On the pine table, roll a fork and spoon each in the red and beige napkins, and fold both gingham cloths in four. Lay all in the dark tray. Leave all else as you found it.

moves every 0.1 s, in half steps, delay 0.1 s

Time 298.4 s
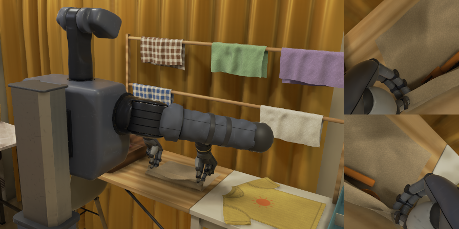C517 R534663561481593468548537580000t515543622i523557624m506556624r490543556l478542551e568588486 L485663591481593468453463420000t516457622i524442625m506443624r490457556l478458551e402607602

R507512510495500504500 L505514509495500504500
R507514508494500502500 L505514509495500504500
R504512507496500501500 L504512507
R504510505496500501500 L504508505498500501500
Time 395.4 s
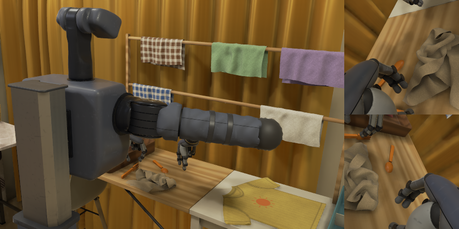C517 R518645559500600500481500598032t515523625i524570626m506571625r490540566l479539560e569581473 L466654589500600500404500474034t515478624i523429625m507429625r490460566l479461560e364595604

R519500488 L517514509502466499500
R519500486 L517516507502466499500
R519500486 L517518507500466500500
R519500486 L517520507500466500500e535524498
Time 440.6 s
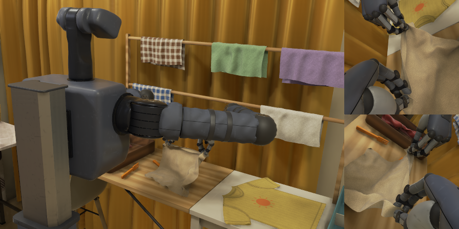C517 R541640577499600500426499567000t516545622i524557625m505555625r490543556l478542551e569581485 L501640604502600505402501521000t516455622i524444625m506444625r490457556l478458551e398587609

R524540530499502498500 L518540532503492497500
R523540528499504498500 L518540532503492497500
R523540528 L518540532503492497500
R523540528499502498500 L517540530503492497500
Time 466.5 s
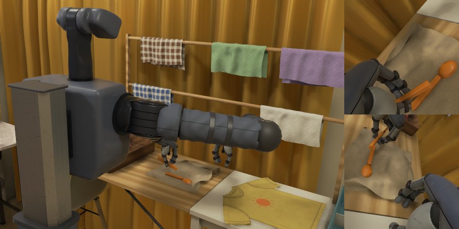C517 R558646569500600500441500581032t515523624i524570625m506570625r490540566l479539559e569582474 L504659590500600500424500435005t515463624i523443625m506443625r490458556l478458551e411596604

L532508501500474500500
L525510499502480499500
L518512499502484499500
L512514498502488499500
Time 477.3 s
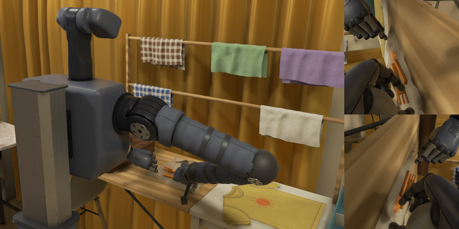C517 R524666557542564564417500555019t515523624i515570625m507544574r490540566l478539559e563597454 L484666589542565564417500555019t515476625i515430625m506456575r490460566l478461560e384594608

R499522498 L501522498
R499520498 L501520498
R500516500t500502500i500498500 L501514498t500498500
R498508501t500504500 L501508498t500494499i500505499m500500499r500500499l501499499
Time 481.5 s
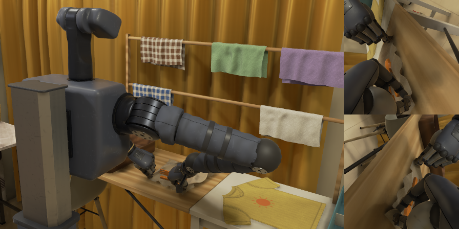C517 R516667551529585543417500555000t515540623i516555624m507544565r490542558l479541553e566592460 L482668578529585543417500556000t515460623i516445624m507455565r490458558l479459552e392585610

R492496486476500516500 L491494484476500516500
R490494486474500518500 L491494484474500518500
R490494488474500518500 L490496486474500518500
R492496488476500516500 L492496488477500515500
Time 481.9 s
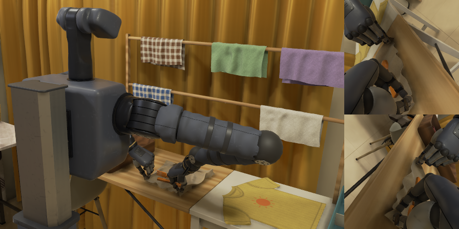C517 R514667548518595527417500555000t515540623i516555624m507544565r490542558l479541553e567587463 L479667574517595526417500556000t515460623i516445624m507455565r490458558l479459552e397573610

R493498490481502512500 L493496492483500512500
R494498493488502508500 L494498495488500508500
R497498497493500504500 L497500497
L499500498499500502500
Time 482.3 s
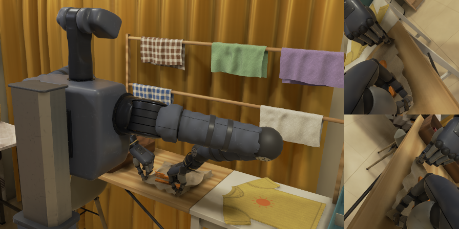C517 R512666545510598515417500556000t515540623i516555624m507544565r490542558l479541553e568585466 L478666572510598515417500556000t515460623i516445624m507455565r490458558l479459552e404564608

hold
hold
hold
hold
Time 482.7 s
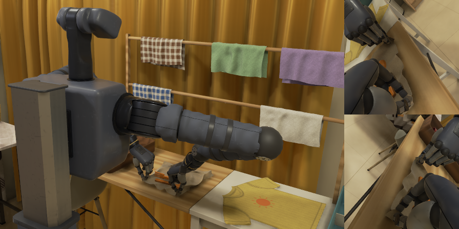C517 R512666545510599514417500556000t515540623i516555624m507544565r490542558l479541553e568585466 L478666572509599514417500556000t515460623i516445624m507455565r490458558l479459552e405563608

hold
hold
hold
R500500500
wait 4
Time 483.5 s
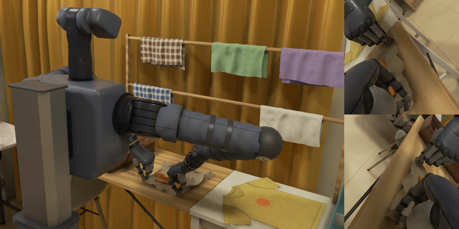C517 R512666545510599514417500556000t515540623i516555624m507544565r490542558l479541553e568585466 L478666572509599514417500556000t515460623i516445624m507455565r490458558l479459552e405563608

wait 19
Le489516503
Le477528507
Le473530508
Le473536506
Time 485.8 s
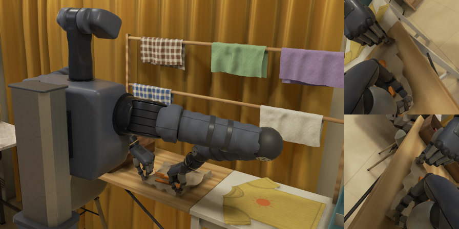C517 R512666545510599514417500556000t515540623i516555624m507544565r490542558l479541553e568586466 L478666572509599514417500556000t515460623i516445624m507455565r490458558l479459552e402566609

Re502496499 L500500500e466542506
Le462550505
Le459556502
Le458558500
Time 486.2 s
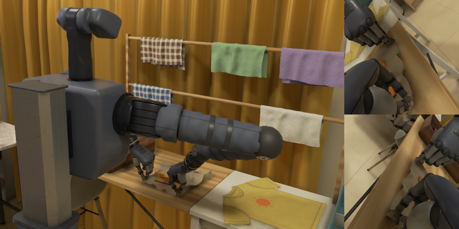C517 R513666545510598514417500556000t515540623i516555624m507544565r490542558l479541553e568585467 L478666572509599514417500556000t515460623i516445624m507455565r490458558l479459552e395575610

Le461564495
Le462570491
Le464568486
Le467572481
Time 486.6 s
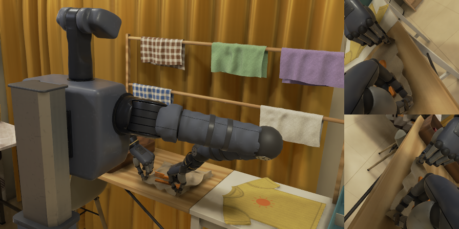C517 R512666545510599514417500556000t515540623i516555624m507544565r490542558l479541553e568585467 L478666572509599514417500556000t515460623i516445624m507455565r490458558l479459552e386589609

Le470570478
Le475568474
R501498502498500501500 L500498500498500501500e485548479
R503498503495500504500 L501498502496500501500e496516493
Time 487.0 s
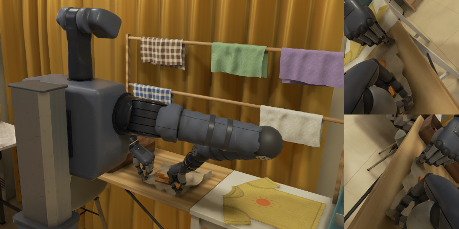C517 R512666545510599514417500556000t515540623i516555624m507544565r490542558l479541553e568585467 L478666572509599514417500556000t515460623i516445624m507455565r490458558l479459552e380604604

R506498505492500507500 L502498506491500505500e507496502
R508496506486500510500 L502496508486500510500
R509494510483500512500 L505494509483500513500
R510494512479500513500 L505494511479500515500
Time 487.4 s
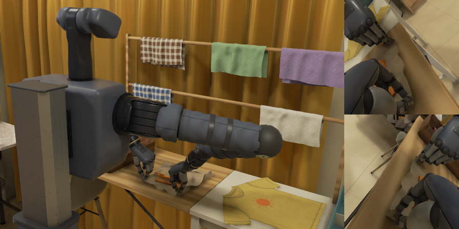C517 R513666546505600507417500556000t515540623i516555624m507544565r490542558l479541553e568585469 L478666573505600508417500556000t515460623i516445624m507455565r490458558l479459552e381605604

R510494512477500515500 L505492511477500515500
R510494514479500515500 L505492511479500513500
R510494514479500513500 L505494511479500513500
R510494512479500513500 L506496513479500515500
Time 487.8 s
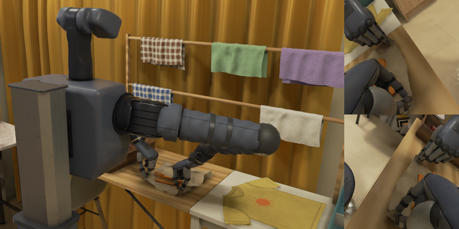C517 R515664548494599491417500556000t515540623i516555624m507544565r490542558l479541553e569585475 L478664574494599491417500556000t515460623i516445624m507455565r490458558l479459552e385605604

R510494514481500514500 L508496514481500514500
R510496514481500514500 L508494514481500514500
R513496515479500513500 L508496514479500515500
R513496515479500513500e496504541 L509498516479500515500
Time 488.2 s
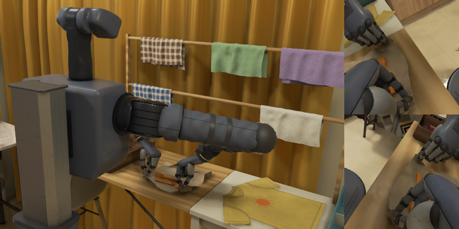C517 R517663550484596476417500556000t515540623i516555624m507544565r490542558l479541553e568587482 L480663577484596476417500556000t515460623i516445624m507455565r490458558l479459552e391606604

R511498515479500515500 L509498516479500513500
R512498517479500515500 L509498516479500513500
R512502517477500515500 L511500515479498515500
R512504517476500516500 L512502517478498517500
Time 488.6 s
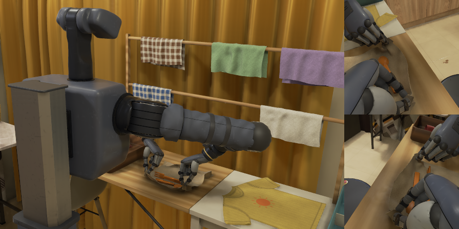C517 R519662553474588461417500556000t515540623i516555624m507544565r490542558l479541553e567589490 L481662580474588461417500556000t515460623i516445624m507455565r490458558l479459552e399607602

R512506519472502517500 L512506517476498518500
R515508521470504519500 L512508517474496518500
R514508519472502519500 L512508517474496516500
R512508517476502516500 L509508516477496515500
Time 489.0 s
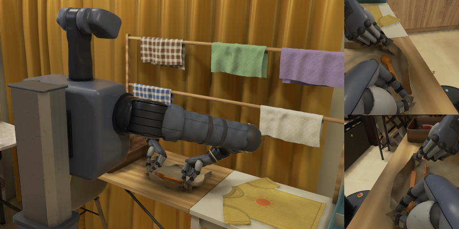C517 R522663557461574445418500557000t515540623i516555624m507544565r490542558l479541553e563595502 L483663583464575444416500554000t515460623i516445624m507455565r490458558l479459552e410609598

R508506514481502512500 L508508512483496512500
R505506509486502510500 L505506509488498508500
R502502506492502507500 L501502504493498504500
hold
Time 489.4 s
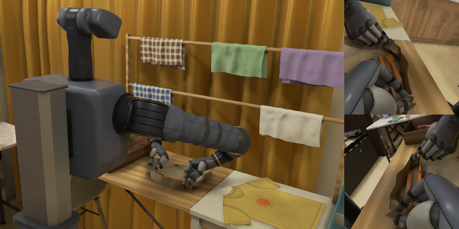C517 R524664560453560435419500558000t515540623i516555624m507544565r490542558l479541553e557601511 L485664585460563433414500552000t515460623i516445624m507455565r490458558l479459552e423610593

hold
hold
hold
R502500499
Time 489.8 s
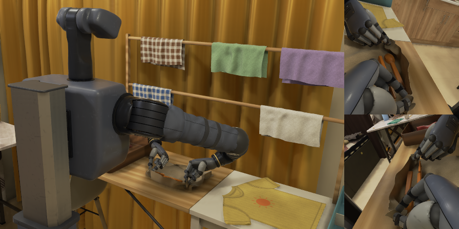C517 R524664560452559434419500559000t515540623i516555624m507544565r490542558l479541553e556601511 L485664585460562432414500551000t515460623i516445624m507455565r490458558l479459552e423610592

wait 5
L500500500
hold
hold
hold
R502500501 L499500504500498500500
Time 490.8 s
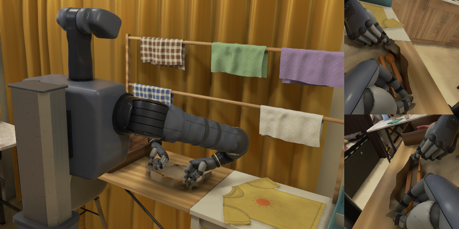C517 R524664560452559434419500559000t515540623i516555624m507544565r490542558l479541553e556601511 L485664586460562432414500551000t515460623i516445624m507455565r490458558l479459552e423610592

R507500502496500501500 L498500509500496500500
R510502505 L499500511500494500500
R511502507497500503500 L500500513500492500500
R509500510497500503500 L502500512500492500500
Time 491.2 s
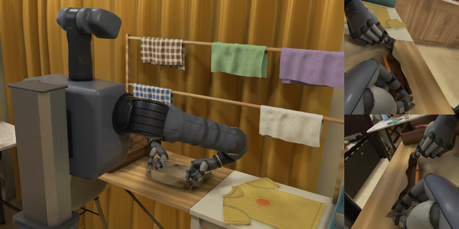C517 R526664561452557433419500559000t515540623i516555624m507544565r490542558l479541553e555602513 L485664587462562431412500548000t515460623i516445624m507455565r490458558l479459552e423610593

R509502510 L503500510500492500500
R510504512498502501500 L505502509502492499500
R510504512498504501500 L505504509502494499500
R507502508498504501500 L504502507502496499500
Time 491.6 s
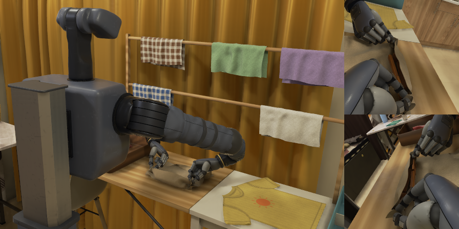C517 R528664563450555433420500560000t515540623i516555624m507544565r490542558l479541553e552603517 L486664590467562429409500542000t515460623i516445624m507455565r490458558l479459552e421610593

R506502505 L504500505502496499500
L501500504
hold
hold
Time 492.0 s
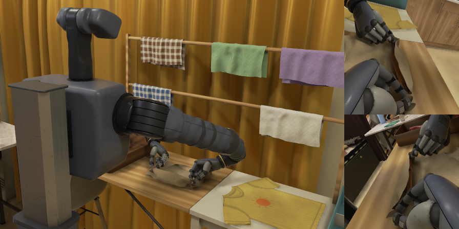C517 R529665564449554433421500561000t515540623i516555624m507544565r490542558l479541553e551604519 L487665591469563429409500540000t515460623i516445624m507455565r490458558l479459552e421610593

R502502499502500499500 L498500501
R504502501t501500500i500501500m499500502r500499502l500500501 L497502503t500501500i500499500m500500502r500501502l500501501
R506502500t500494501i499505501m499500505 L495502506502500499500t500506501i499495501m499501505r500500504l500502504
R508502500502500499500t500492501i499507501m499500508r500498506l500499506 L496502507504500499500t500508501i499493501m499501508r500501505l501503505
R510500497503502497500t500485501i499513501m500500507l500499504 L495500510504500499500t500514501i499487501r500501503l500501505
